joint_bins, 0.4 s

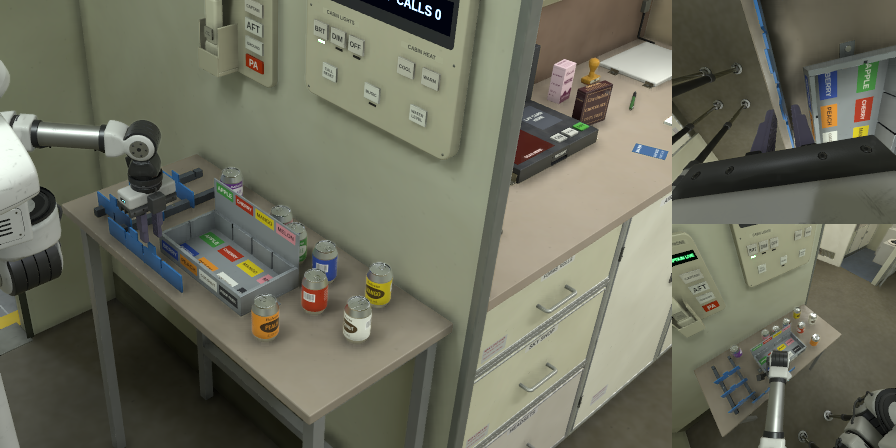R joints -98 100 84 132 80 88 47, 543 183 93, 1 1 -100, 99 15 1, 22. Torso joints 630. Base. Camera -32 -1253 1152, 49 67 -56, 82 -57 4

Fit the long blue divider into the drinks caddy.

128 123 140 131 138 122 126 50 128 128 128 128
